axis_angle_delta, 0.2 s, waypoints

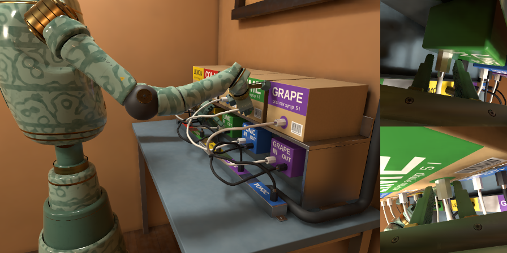R 635 -209 1040, 52 60 -60, 2 -72 -70, 31. L 638 22 906, 53 -59 -61, 0 -72 70, 31. Base. Camera 154 -1053 1253, 29 91 -28, 95 -31 -1

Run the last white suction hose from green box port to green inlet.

right position: -0.1 0.0 -0.1; rotation: 0.31 -0.85 -0.42 0.3; gripper: 3.2
left position: 0.0 0.0 0.0; gripper: 3.5
